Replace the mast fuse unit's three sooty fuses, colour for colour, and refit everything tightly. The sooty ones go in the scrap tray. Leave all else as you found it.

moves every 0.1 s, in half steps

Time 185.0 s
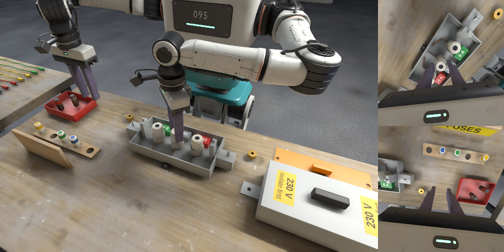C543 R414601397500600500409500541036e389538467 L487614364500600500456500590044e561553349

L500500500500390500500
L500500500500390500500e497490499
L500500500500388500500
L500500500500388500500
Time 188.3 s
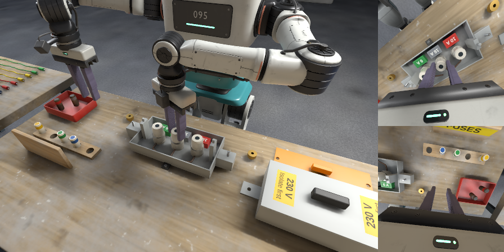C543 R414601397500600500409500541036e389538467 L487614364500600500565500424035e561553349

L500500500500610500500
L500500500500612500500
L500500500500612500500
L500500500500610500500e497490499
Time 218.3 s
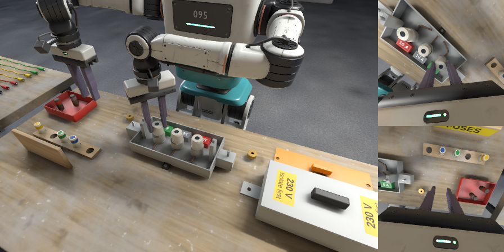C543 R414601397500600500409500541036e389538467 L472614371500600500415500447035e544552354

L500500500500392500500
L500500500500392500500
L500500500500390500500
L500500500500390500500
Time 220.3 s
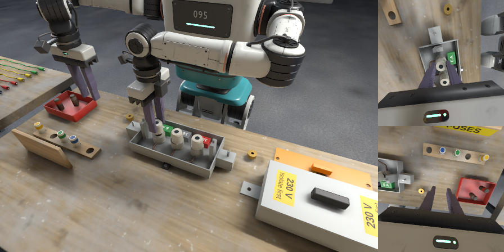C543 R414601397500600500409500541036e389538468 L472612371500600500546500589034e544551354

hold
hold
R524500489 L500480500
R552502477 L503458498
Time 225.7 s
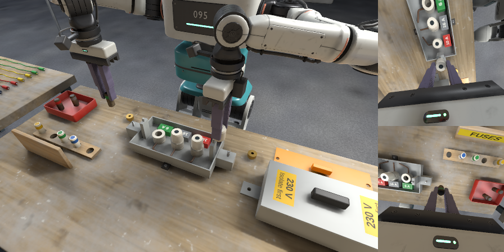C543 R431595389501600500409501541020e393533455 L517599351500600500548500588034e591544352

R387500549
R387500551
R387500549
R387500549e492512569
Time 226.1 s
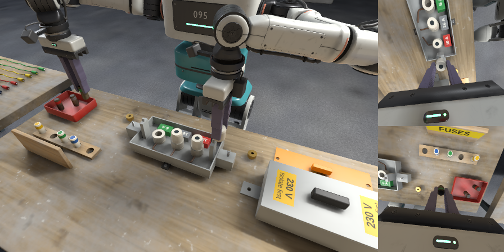C543 R406595400501600500409501541020e388539473 L517599351500600500548500588034e591544352

R392502548
R408518541
R430538531
R461542516
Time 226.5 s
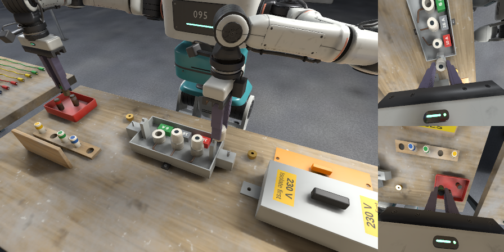C543 R386600409501600500409501541020e387542484 L517599351500600500548500588034e591544352

R489536504
R500522500
hold
hold
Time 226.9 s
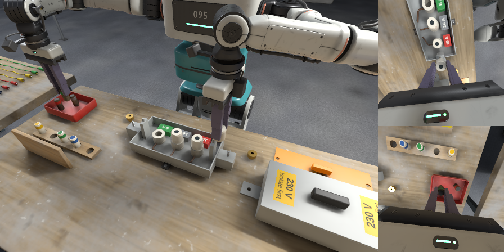C543 R384605410500600500409500541020e387544485 L517599351500600500548500588034e591544352

hold
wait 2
R501524502500494500500
R501550506500488500500
R500562507
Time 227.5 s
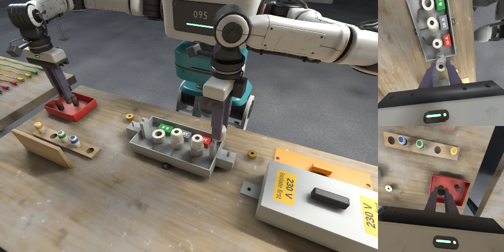C543 R384610410500600500407500537020e387545485 L517599351500600500548500588034e591544352

R499560503
R500548500
R502532499498500501516
R500516500
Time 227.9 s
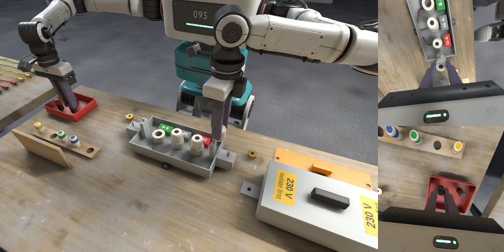C543 R384621411500600500407500536020e387548486 L517599351500600500548500588034e591544352

R500504500500500500500
hold
hold
hold
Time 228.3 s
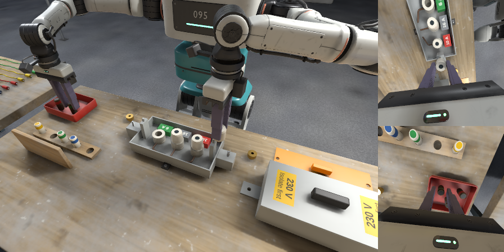C543 R384621411500600500407500536036e387548486 L517599351500600500548500588034e591544352

R500474500
R501448495
R508444461500502500500e501472465
R514456425e502470423
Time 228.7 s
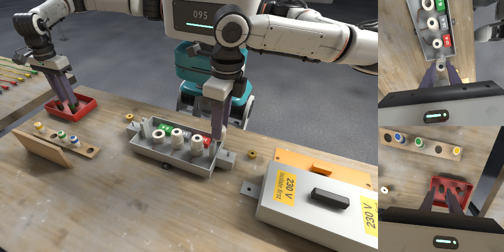C543 R385613407500600500407500537036e387545483 L517599351500600499548500588034e591544352

R518476395500504500500
R524494385500506500500
R524500385
R521500396500504500500
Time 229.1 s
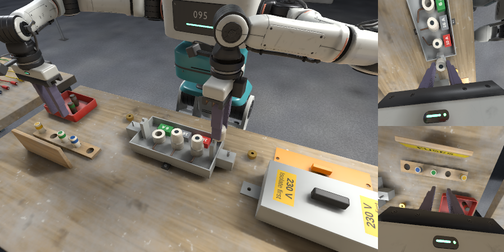C543 R390609384501600500408500539036e390542459 L517599351500600499548500588034e591544351

R514502425
R508502454
R503500477
hold
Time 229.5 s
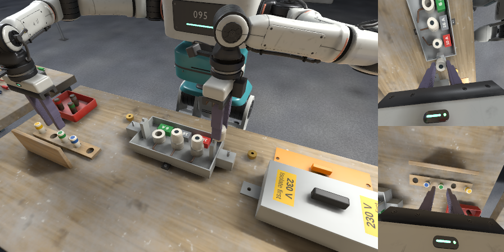C543 R392610372501600501409500541036e395542447 L517599351500600500548500588034e591544352

R499500498
hold
hold
R498520501
R498540501
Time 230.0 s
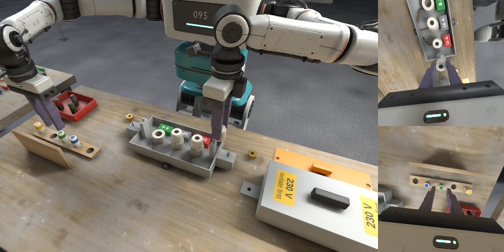C543 R392611372500600500409500541036e395543447 L517599351500600500548500588034e591544352

R497548499
R498544501
R500534500498500501500
R500524500
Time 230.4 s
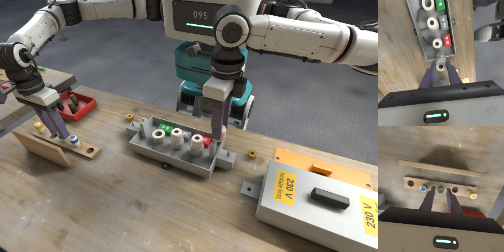C543 R391620372500600500409500541036e394547447 L517599351500600500548500588034e591544352

R500514500
hold
hold
R500498500500500500480
hold
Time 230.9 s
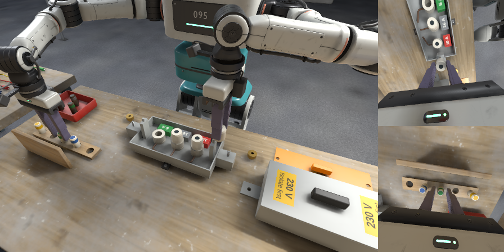C543 R391622372500600500409500541036e394548447 L517599351500600500548500588034e591544352

hold
hold
hold
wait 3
R500482500500500500504
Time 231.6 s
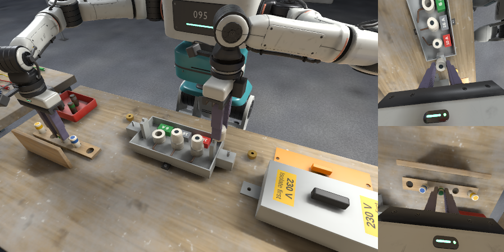C543 R391622372500600500409500541020e394548447 L517599351500600500548500588034e591544352

R500460500e502476499
R500430500
R504408500 L500500500
R525404499
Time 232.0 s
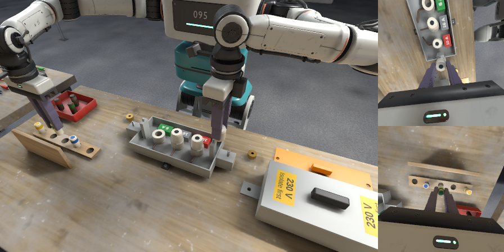C543 R392608372500600499409500541020e395541447 L517599351500600500548500588034e591544352

R550414499
R585446499
R610480499
R622498499e515484478
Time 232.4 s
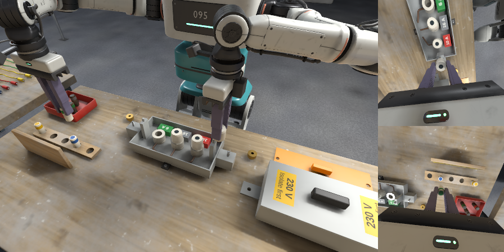C543 R409596372499600499409500541020e397535446 L517599351500600500548500588034e591544351

R624500498
R624500498
R624500498
R622500499
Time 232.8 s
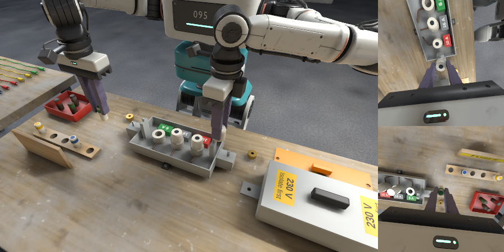C543 R436596371499600500409499541020e402532438 L517599351500600500548500588034e591544351

R624500498
R624500498e549482449
R617506499
R595528501
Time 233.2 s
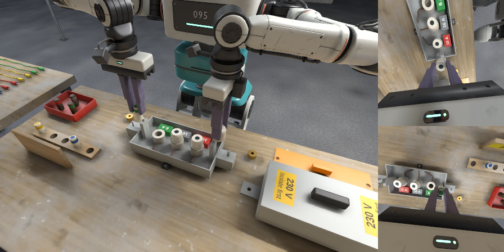C543 R459596371499600500409499541020e412529427 L517599351500600500548500588034e591544351

R567550501
R532552500
R509540499
R500522500
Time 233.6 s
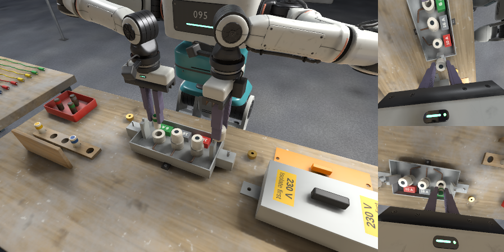C543 R472606371500600500409500541020e416534422 L517599351500600500548500588034e591544351

hold
hold
hold
hold
R500514500
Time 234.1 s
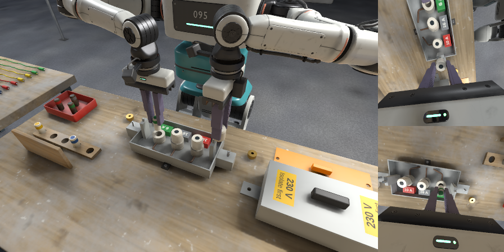C543 R471607371500600500409500541020e416534422 L517599351500600500548500588034e591544352

R500528500
R500532500
R500526500
R500522500
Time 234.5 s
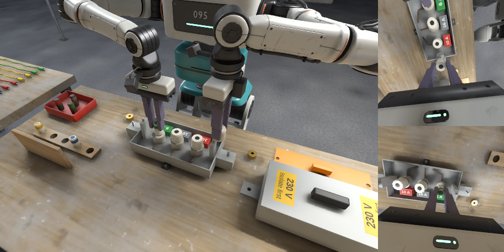C543 R471613371500600500409500541020e416537421 L517599351500600500548500588034e591544352

R500520500
R500520500
R500518500
R500510500
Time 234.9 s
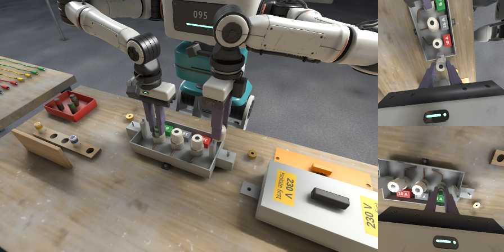C543 R471618371500600500409500541020e416539421 L517599351500600500548500588034e591544352

hold
hold
R500502500500500500516
hold
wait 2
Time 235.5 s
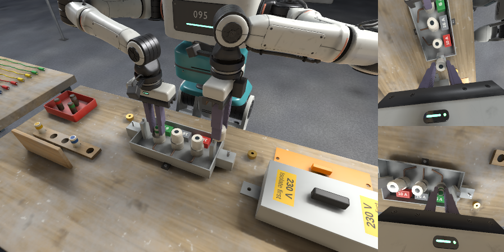C543 R471618371500600500409500541030e416539421 L517599351500600500548500588034e591544351

hold
hold
R500490500
R500472500
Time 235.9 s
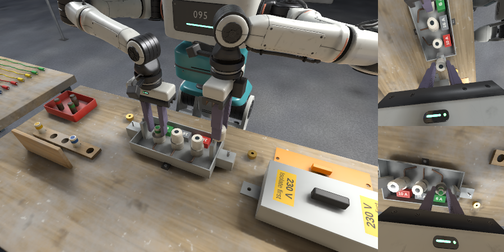C543 R471616371500600500409500541036e416539421 L517599351500600500548500588034e591544352

R496446500
R489420504e496456516
R462426517 L487500505
R423456535 L463500516
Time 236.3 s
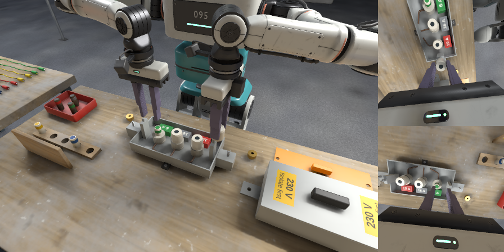C543 R466602374500600499409500541036e413532425 L515599352500600500548500588034e590544351

R396484548 L433500532
R387496551 L407500542
R388500553e439508590 L392500548
R388502553e449508592 L387502551
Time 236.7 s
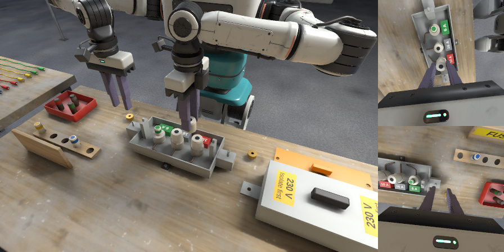C543 R441601385500600499409501541036e398533444 L495599361501600500548500588034e571543349

R392500548 L389502552
R400500546 L396502548
R418500538 L416500539
R446500526 L443500526
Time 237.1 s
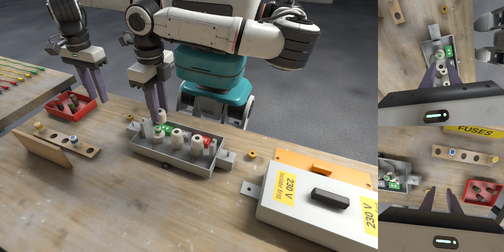C543 R421601394501600499409501541036e390537462 L474600371501600500548500588034e548541353

R470500512 L470500512
R489500504 L489500504
L498500501
R500500500
hold
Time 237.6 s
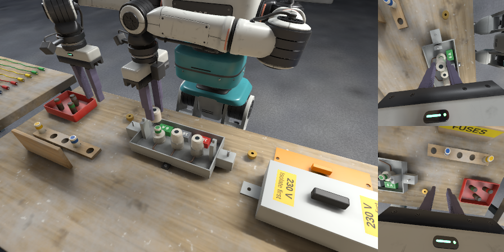C543 R419601395500600500409500541036e389538465 L472600371500600500548500588034e544541355

hold
L502526499
L502550499
L500554500
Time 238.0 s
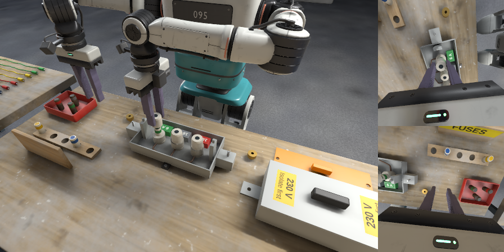C543 R419601395500600500409500541036e389538465 L472607371500600500548500588034e544544354

L500546500
L500536500
L500526500
L500512500
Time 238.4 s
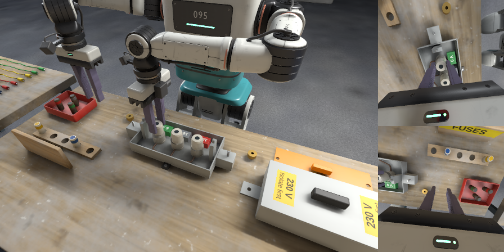C543 R419601395500600500409500541036e389538465 L472613371500600500548500588034e545548354

hold
hold
L500504500500544500500
L498502501500588500500
L498502501502604499500
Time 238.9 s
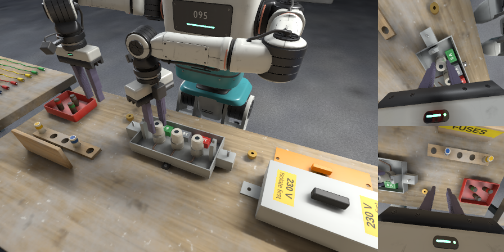C543 R419601395500600500409500541036e389538465 L472613371500600500566500575034e545548354

L498502501502604499500
L499502503500606500500
L499502503500606500500
L499502503502604499500
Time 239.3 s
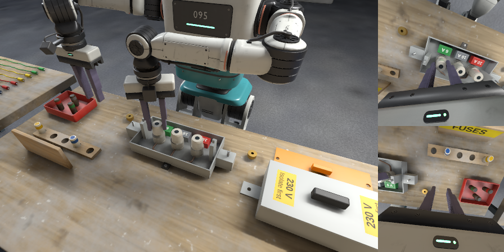C543 R419601395500600500409500541036e389538465 L472613371500600500600500496034e545549354

L499502503502604499500
L501502502500606500500
L501502502500606500500
L501502502499604498500
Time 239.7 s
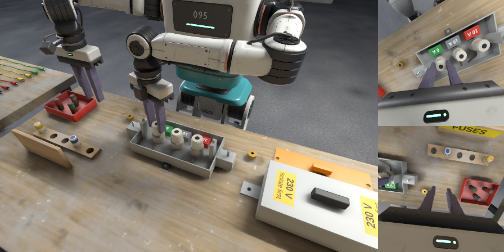C543 R419601395500600500409500541036e389538465 L472613371499600500567500426034e545550354

L501502502499604498500
L501502502499604498500
L501502502499604498500
L501502502499604498500
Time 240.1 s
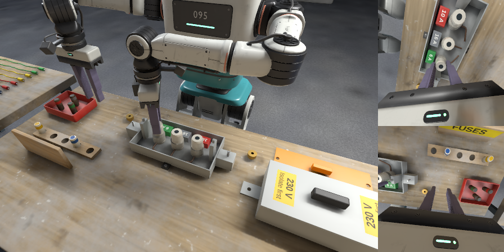C543 R419601395500600500409500541036e389538465 L472613371499600500496500400034e545550354

L500502500499606498500
L500502500499606498500
L500502500500604500500
L500502500500604500500
